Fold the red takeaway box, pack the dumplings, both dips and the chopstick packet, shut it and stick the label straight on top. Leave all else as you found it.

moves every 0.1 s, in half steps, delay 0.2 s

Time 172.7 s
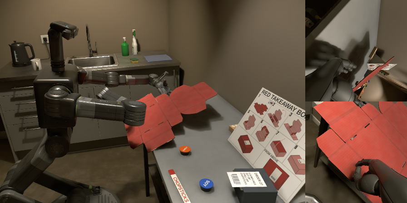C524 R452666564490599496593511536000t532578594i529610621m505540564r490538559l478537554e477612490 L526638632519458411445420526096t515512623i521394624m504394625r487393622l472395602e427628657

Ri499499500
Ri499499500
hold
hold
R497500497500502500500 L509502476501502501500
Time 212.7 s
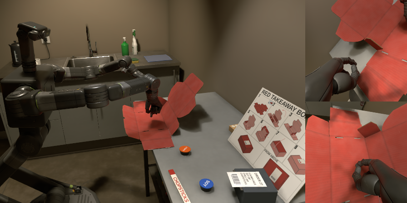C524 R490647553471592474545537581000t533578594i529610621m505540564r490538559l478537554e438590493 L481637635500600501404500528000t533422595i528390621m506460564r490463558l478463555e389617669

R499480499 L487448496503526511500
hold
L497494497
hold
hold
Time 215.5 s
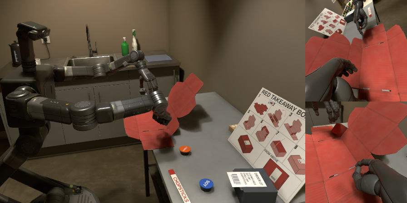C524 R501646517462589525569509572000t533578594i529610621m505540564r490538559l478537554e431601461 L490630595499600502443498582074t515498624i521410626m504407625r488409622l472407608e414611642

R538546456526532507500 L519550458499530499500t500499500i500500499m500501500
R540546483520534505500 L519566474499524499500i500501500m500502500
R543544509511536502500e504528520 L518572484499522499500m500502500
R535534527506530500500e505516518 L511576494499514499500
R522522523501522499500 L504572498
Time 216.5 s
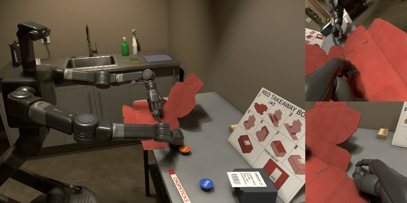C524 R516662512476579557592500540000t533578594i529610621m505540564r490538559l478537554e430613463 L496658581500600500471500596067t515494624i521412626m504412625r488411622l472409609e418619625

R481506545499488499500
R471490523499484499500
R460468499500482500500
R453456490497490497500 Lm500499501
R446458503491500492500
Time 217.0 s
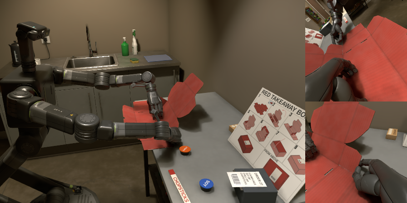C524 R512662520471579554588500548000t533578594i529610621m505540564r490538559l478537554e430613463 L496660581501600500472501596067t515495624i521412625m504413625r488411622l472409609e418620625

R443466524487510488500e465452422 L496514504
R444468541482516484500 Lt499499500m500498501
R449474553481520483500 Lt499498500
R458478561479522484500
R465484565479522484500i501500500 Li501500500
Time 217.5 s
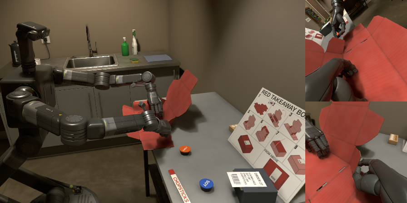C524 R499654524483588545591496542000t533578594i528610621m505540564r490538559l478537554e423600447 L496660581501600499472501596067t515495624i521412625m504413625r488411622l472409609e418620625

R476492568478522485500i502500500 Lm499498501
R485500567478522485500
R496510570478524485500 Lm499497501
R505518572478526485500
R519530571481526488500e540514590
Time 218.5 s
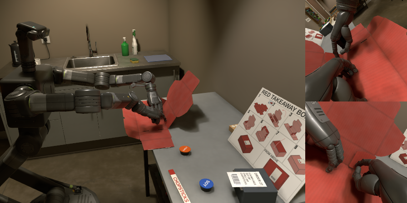C524 R499660551512598517598486512000t533578594i530609622m505540564r490538559l478537554e435588474 L496660581501600500472501596067t515494625i521412625m504412625r488411622l472409609e419619625

R499496499 Lt499500500m500498501
R500490494503498500500 Lt500496500i500502500m500501500
R499464477506492500500i499501499 Lt500492500i500505500m501502500
R499438459510486501500
R509420446511484499500 Lt500493500i500503500
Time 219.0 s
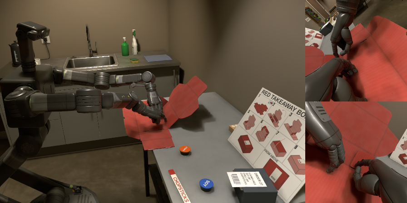C524 R499659551512598518598486513000t533578594i530610622m505540564r490538559l478537554e434588471 L496660581501600500471500596066t515494625i521413625m504412625r488411622l472409609e419619625

R519420444510486498500e469462439 Lt500495500i500501500m500502500
R511434456505490494500e474468455 Lt500497500i501500500e499500504
R490452469502494491500i500499501e475478459 Lt500497500i500499500m500501500
R446482491498500485500 Lt500498500
R405510503495506479500 Li500498500
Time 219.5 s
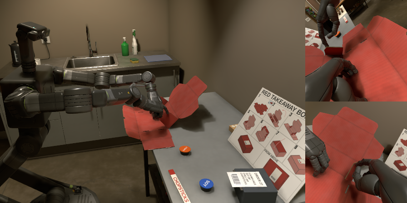C524 R501642539512596526596482522000t533578594i529611621m505540564r490538559l478537554e427580458 L497660581500600500471500596065t515494625i521415625m504412625r488411622l472409609e419618625

R380524516492508473500
R379526517492508473500e499532489 Lt500499500
R378526521492508473500e510530507
R379530523492508473500e523534531
R381536530487508475500e538542565
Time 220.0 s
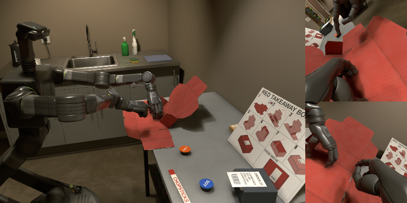C524 R479644540531593520592465519000t533578594i529610622m505540564r490538559l478537554e425586452 L496660581500600500471500596065t515494624i520415625m504412625r488411622l472409609e419618625

R387540538486508477500e549546601
R390542546483510477500e553558635 Lm500500501
R393544549483510477500e544572654
R414536541485508481500e526566637
R432528539490504488500e517496642
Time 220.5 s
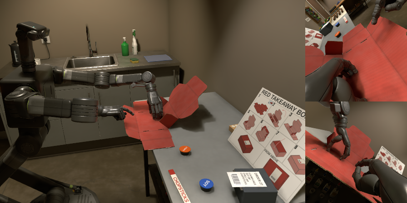C524 R449654550553585507583447517000t533578594i529609622m505540564r490538559l478537554e436599476 L496660581501600500472501596066t515494624i520414625m504412625r488411622l472409609e419618625

R453520525491504492500e500408670
R463516517492504490500e478378688
R467514513491506489500e460410669
R471512511493506493500e454452628 Lt500499500
R480506507496504496500e470474575
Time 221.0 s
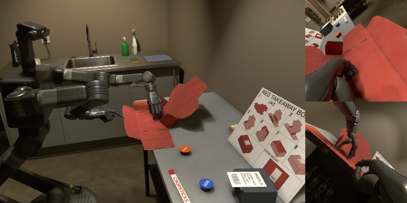C524 R437659556561579500578440519000t533578594i529609622m505540564r490538559l478537554e434586515 L496660581501600499472501596066t515494624i521413625m504412625r488411622l472409609e419618625

hold
hold
hold
R502534515500492500500e512540492 L494518503
R507562534500484500500e518578484 L493520505
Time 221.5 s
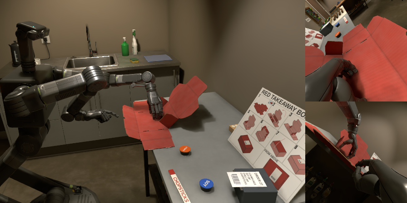C524 R435660557563578497577439518000t533578594i529609622m505540564r490538559l478537554e431582525 L496660581501600499472501596066t515494624i521413625m504412625r488411622l472409609e419618625

R522564539500482500500e520576472 L496522504
R537534534500488500500e517540464 L496522504
R548494525500492500500e517506448
R552462517e518486435
R554438512500500503500e519476420
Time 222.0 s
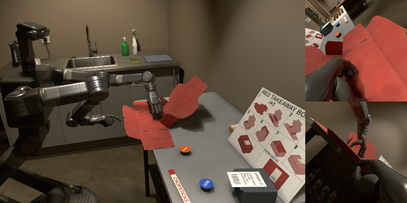C524 R440670564563578503575439526000t533578594i529609622m505540564r490538559l478537554e434595518 L496660581501600500472501596066t515494624i521413625m504412625r488411622l472409609e419619625

R554434509499500507500e516480411
R563440511498502514500i500502499e511484410
R573450512497504521500i500503499e507494415
R584468514494504527500e504502428
R587490514493504529500e502500450
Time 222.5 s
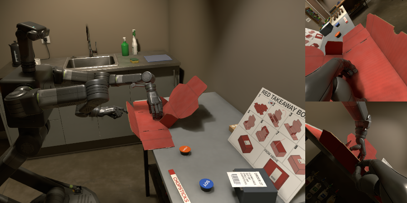C524 R455656567555583501580446527000t533578594i529604623m505540564r490538559l478537554e438590498 L496660581501600500471501596066t514494624i521413625m503412625r488411622l472409609e418619625

R568504511494504524500i500506498e500498476
R547510508498504517500i499507497e500498494
R521508503499502510500i500507497
Ri500508496
Ri500508497
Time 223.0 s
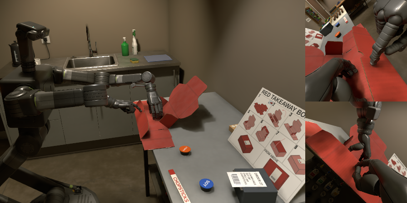C524 R468656569541591497588462527000t533578594i528607622m505540564r490538559l478537554e438590492 L496660581501600500471501596066t514494624i521413625m503412625r488411622l472409609e419619625

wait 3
Ri501502499
Ri501501500
hold
Ri501500500
R500502497502502504500
R497498492503502511500i500499500
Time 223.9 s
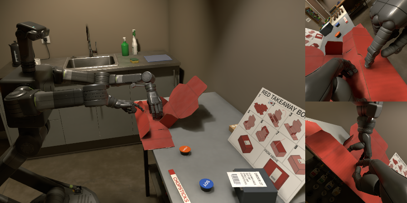C524 R468656569540591497588462527000t533578594i529613620m505540564r490538559l478537554e438590491 L496660581501600500471501596066t514494624i521413625m503412625r488411622l472409609e419619625

R492488476508500524500
R485478460513498533500i499498501
R476472437517496535500i499498501
R468474419519496533500i499497501e469484377
R463482401520496526500e455492362
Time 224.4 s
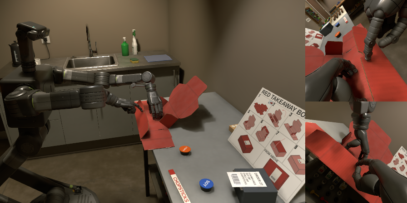C524 R464652561521598507594478526000t533578594i530611621m505540564r490538559l478537554e436588478 L496660581501600499472501596066t515494624i521413625m504412625r488411622l472409609e419619625

R461492391517496520500i499499501e441498354
R461506386513496515500e428514359
R468508393510498509500i499500500e422514375
R471516407507500504500i499500500e426518397
R478518420i500501499
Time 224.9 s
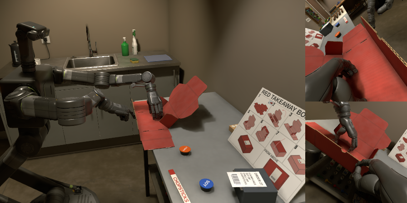C524 R456651537508598519596487526000t533578594i528609622m505540564r490538559l478537554e421589445 L496660581501600499471501596066t515495624i521413625m504413625r488411622l472409609e419619625

R482518427
R484518434500502500500
R490510458
R495504485499500499500
hold
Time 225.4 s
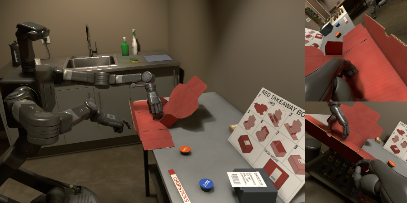C524 R451655520509597521596486525000t533578594i528610621m505540564r490538559l478537554e405593429 L496660581501600500471501596066t514495624i521413625m503413625r488411622l472409609e419619626

hold
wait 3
R502498504
R503500506
hold
hold
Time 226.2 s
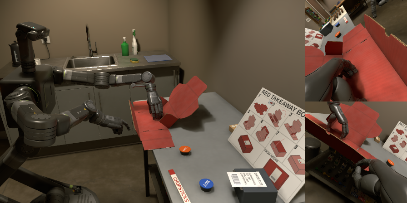C524 R452655520509597520596486526000t533578594i528610621m505540564r490538559l478537554e406593429 L496660581501600500471501596066t514495624i521413625m503413625r488411622l472409609e419619626

hold
Rt500498502
Rt499485515i498499501m500498511r500498504l500500501
Rt493453531i495497503m500511541r499499528l501496512
Rt486427528i494495503m499541557r498526557l500507541
Rt486429513i495496502m499565546r498556556l494541552
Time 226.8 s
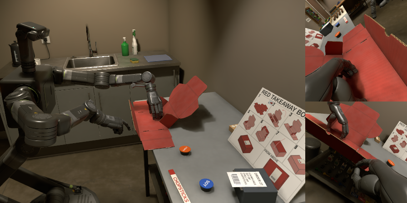C524 R452655520509597520596486526000t532562611i526610622m505538580r490534567l479535557e406593429 L496660581501600500471501596066t514495624i521413625m503413625r488411622l472409609e419619626

Rt488453499m499555520r498568532l494566534
Rt494477495l496553509
Rm500511499l498527495
Rr500507498l500510496
Rm500502500r500503499
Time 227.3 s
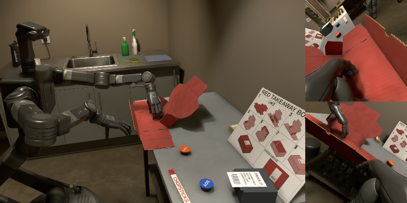C524 R452655520509597520596486526096t515489623i521606624m504605625r487604622l473598605e406593429 L496660581501600500471501596066t514495624i521413625m503413625r488411622l472409609e419619626

hold
R517498502l500502500
R544500502500500503500
R567496504497498506500l499502499e524480522
R574488505498498509500l499502499e528470528
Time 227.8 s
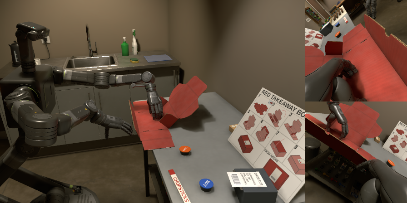C524 R455655520508598520596486526096t515488623i521606624m504606625r487607621l473602603e407593430 L496660581501600500471501596066t514495624i521413625m503413625r488411622l472409609e419619626

R573480512494498513500
R570478524490498520500
R561478542483498525500
R548476560479500529500
R527478571477502531500i500503499
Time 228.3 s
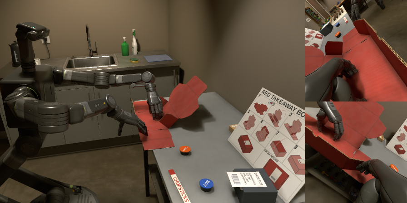C524 R472651524494599514596502528096t515488623i521603625m504606626r487607621l472604602e417584441 L496660581501600500471501596066t514495624i521413625m503413625r488411622l472409609e419619626

R508480575476506529500
R487486574479506527500i501503499e543472604
R472492572480508525500i501503499e534480596
R459502563485508522500e524488578
R449514551490510520500e517496559
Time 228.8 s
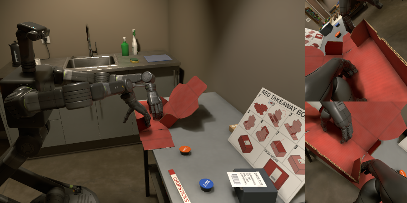C524 R471647542468595495593532520096t515488623i521607624m504606625r487607621l472604602e430576467 L496660581501600499472501596066t515495624i521413625m504413625r488411622l472409609e419619625

R455514532494508513500
R470510518496506507500i501499501
R488504508i501498501
R494502503
Ri500498500
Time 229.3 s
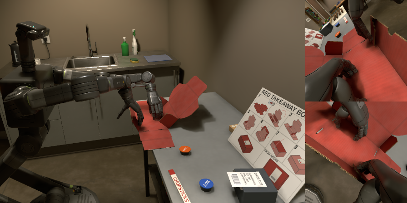C524 R464650548460591493591540513096t515488623i521607624m504606625r487607621l472604602e433576476 L496660581501600499472501596066t515495624i521413625m504413625r488411622l472409609e418618625

hold
R508486491503494497500i500498500
R524464476504484490500i500497501
R533446460508474483500i500498501
R531442448512470481500i500497501
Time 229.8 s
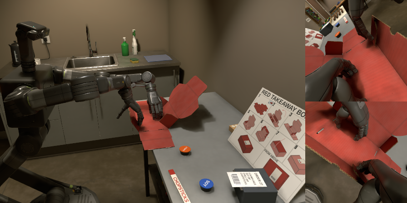C524 R465647546463593493591538518096t515488623i521605624m504606625r487607621l472604602e432575473 L496660581501600499472501596066t515495624i521413625m504413625r488411622l472409609e419618625

R521444444513466482500i500498501 L495512506
R512446448510464483500t500504502i500498501m500496500r500498500l500498501 L496496504
R508454464509462484500t500501501i500501500m500499500r500499500l500499500e472500445 L495470506501498501500i500499500
R510462480508462485500t500504501i500500501m500496500r500497500l500498501e480500463 L490436508500494500500
R519476506508460488500i500498501r500497500l500498501 L485404511500488500500t500502500i500498500m500499500r500499500l500499500
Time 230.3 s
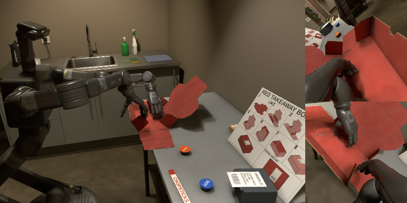C524 R472635534479598493586521547096t515489624i521603625m504604625r488605621l472602603e424574456 L496659582500600500471500596066t515494624i521413625m504412626r488411622l472409609e418618626

R530490530507460490500t500502501i500498501m500499500r500499500l500501500 L481386512500484500500t500501500i501500500m500500499r500501500l500501500
R536506546504460493500t500505501i500496500m500496500r500495500l500499501 L477400514499478501500t500503500i500497500m500497500r500497500l500498499
R539508552504460493500i500498500m500495500r500495500 L477422520499474501500t501500500i500500501m500499500r499500500l500499500
R541508553505458494500t500504500r500495500l501494503 L472450528497468503500t500504500i500496500m500496500r500496500l499494498
R539506552505458494500i500502499m500495500r500495500l501496502 L465466536496464504500t500501500i500500499m500499500r500499500l499497499
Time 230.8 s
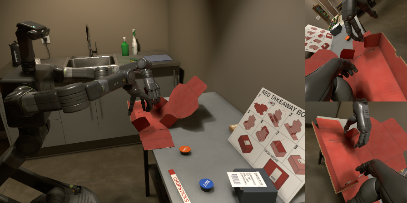C524 R480633540490599493566512574089t515494624i521597627m504599625r488599621l472601604e427579459 L492636585500600500457500590070t515495624i521410626m504410625r488410622l473411609e417612635

R536506549504458493500t500507500i500498498m500495500r500495500l500496502 L458480540495462506500t500505500i500496500m500496500r500496500l500495498
R533508547505460491500t500507499i500502499m500495500r500495500l500497502 L458488540495460506500t500501500i500499500m501500500r500499500l500499500
R529516540507460493500t500493499i500509498m500495500r500495500l500496502 L458494540496460504500t500505500i500495500m500496500r500496500l500496498
R524524533507458495500t500501500i500502499m500497500l500495502 L457496542496460504500t500501500i500499500m500499500r500499500l500499500
R518534525506458497500t500513501i500493501m500495500r500497500 L452496540496460504500t500505500i500496500m500495500r500495500l500496498
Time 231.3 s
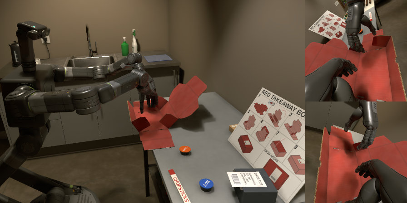C524 R489635552497600495537506593080t515500625i521598626m504592625r488592621l472595607e434587472 L483631594497600496430501572077t515499624i521407625m504407625r487407622l472406607e408615650

R511542518506458497500t500505499i500495500m500498500r500498500l500499500e512542543 L448498536495460506500t500501500i500499500m500499500r500499500l500499500e454506553
R506550514506462497500i500493500m500498500l500499500e509542538 L441500530494460503500t500505500i500496500m500495500r500495500l500496498
R503554508506466497500t500498499i500499499e507542536 L435506524494460500500t500501500i500498500m500499500r500499500l500499500
R500560506504476498500i500498500e504542528 L427510518494462497500t500505500i500496500m500495500r500495500l500496498
R500566500i500497500 L416514513493462493500t500502500m500499500r500499500l500499500
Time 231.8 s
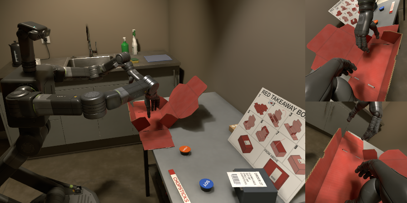C524 R493646557499600499504501600071t515503624i521591626m504588625r488589621l472591608e437598482 L470631603498599490410502544088t515505624i521402625m504402625r487401622l472401605e396618664

R499564499t500506500i500497500m500498500 L404522507493462493500t500504500i500496500m500494500r500495500l500497498
R499546499500500500500t500511500i500496500m500497500 L397522506491460492500t501500500i500498500m500498500r500499500l500499500
R499530499t500499500i500499500m500501500 L397524506491462492500t500504499i500496499m500494500r500494500l500495497
R499528499 L400526506491462492500t500501500i500501500m500500499r500499500l500498499
R499522499 L424538504494470495500t500503499i500498499m500497500r500496500l500497498
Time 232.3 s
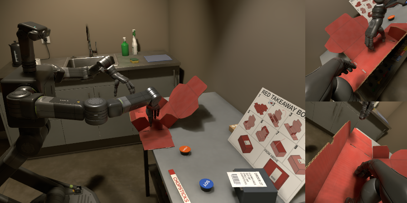C524 R493659558500600500499500600060t515512625i521587626m504586625r488589621l472591608e437606484 L448636606509598484401511512096t515509624i521396625m504397626r487397622l472398604e376621676

L455556499497480497500m500498500
Rt500496500 L487574494
L507580490
Rt500495499 L512564492
Ri500501499m499502500 L508534497
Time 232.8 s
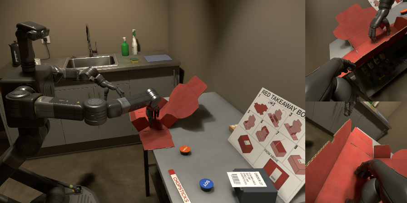C524 R493660558500600500499500600064t515508624i521587626m504587625r488589621l472591608e437606485 L438650606514597483401514496096t515512623i521394624m504394625r487393622l473399604e366626678

Rt500495500
Rt500495500m499503500
R500518492m500503501
Rt500494500m500504501
Ri500500501
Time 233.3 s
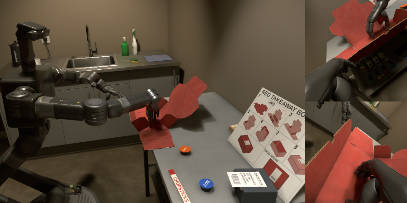C524 R493660559500600500499500600065t515507624i521588625m504587625r488589621l472591608e437606486 L439655606514598483401514497096t515512623i521394624m504394625r487393622l473399604e365628678

L501496496
Rt500493501m500504502
Ri500499500m500504502 L501496496
hold
Rm499505501
Rt500499500m500501500
Rt500505500i500497500m500499500
Rt500509499i500496500m500498499
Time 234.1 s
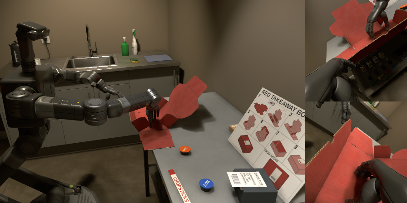C524 R493660559500600500499500600066t515506625i521588625m504587625r488589621l472591608e437606485 L439655605514598483401514497096t515512623i521394624m504394625r487393622l473398604e365628677

Ri500496500
Rt500507500m500498500
Rt500505500i500498500
Rt500503500i500498500m500501500
Rt500501500i500499500
Rm500502500
Rt500501500
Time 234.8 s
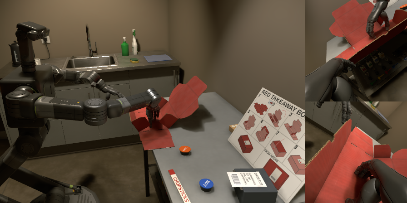C524 R493660558500600500499500600064t515508624i521586625m504586625r488589621l472591608e437606485 L439654605514598483401514497096t515512623i521394624m504394625r487393622l473398603e365628677

Rt500500501i500501500
Rm500501501
hold
Rt500499500
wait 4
L506500500
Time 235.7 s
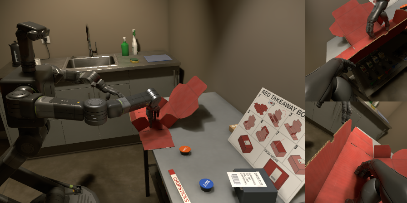C524 R493660558500600500499500600064t515507625i521587625m504586625r488589621l472591608e437606485 L439654605514598483401514497096t515512623i521394624m504394625r487393622l472398603e365628677

L523504505
L542506511500500503500
Rm500502500 L557496514499500507500e532494491
L564480515501502511500
L570470507504502517500
L572470492504502522500
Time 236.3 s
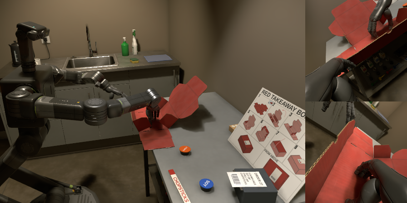C524 R493660558500600500499500600064t515507625i521587625m504586625r488589621l472591608e437606485 L447655608511598483401511497096t515512623i521394624m504394626r487393622l472397603e371628676

L567470471507500531500m500498499
L556472453512500535500
L540474439513498536500i500497499
L526480432513496533500i501496499
L509488427511494532500
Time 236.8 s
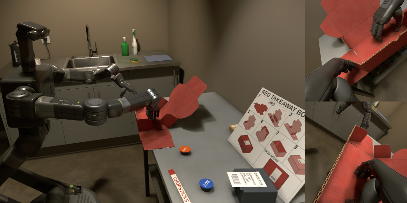C524 R493660558500600500499500600065t515507625i521587625m504587625r488589621l472591608e437606485 L462648601484598490401484497096t515512623i520396625m504393625r487393622l472397603e396624661

L496498427510492528500i501498499e563478428
L483510430508490524500e546474447
L473518440505490518500e530472467
L473518459502492513500e515478487
L480512477499496507500i501502501e507486495
